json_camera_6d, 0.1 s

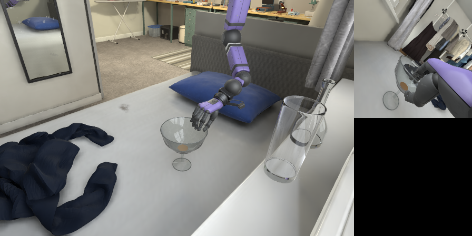R 104 41 934, -39 90 19, -65 -13 -75, 30, tips 15 25 122, 21 70 124, 4 70 123, -12 71 120, -28 75 108. Base. Camera 693, 3 -85 -53
{"arm": {"position": [0.104, 0.041, 0.934], "rotation": [0.651, 0.412, -0.638, -0.653, -0.126, -0.747], "gripper": 0.030, "thumb": [0.015, 0.025, 0.122], "index": [0.021, 0.070, 0.124], "middle": [0.004, 0.070, 0.123], "ring": [-0.012, 0.071, 0.120], "little": [-0.028, 0.075, 0.108]}, "base": [0.000, 0.000, 0.000]}

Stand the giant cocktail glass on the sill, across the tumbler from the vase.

{"arm": {"position": [0.101, 0.054, 0.940], "rotation": [0.650, 0.414, -0.638, -0.656, -0.118, -0.745], "gripper": 0.027, "thumb": [0.015, 0.026, 0.122], "index": [0.021, 0.067, 0.123], "middle": [0.004, 0.068, 0.123], "ring": [-0.012, 0.069, 0.120], "little": [-0.028, 0.071, 0.107]}, "base": [0.000, 0.000, 0.000]}
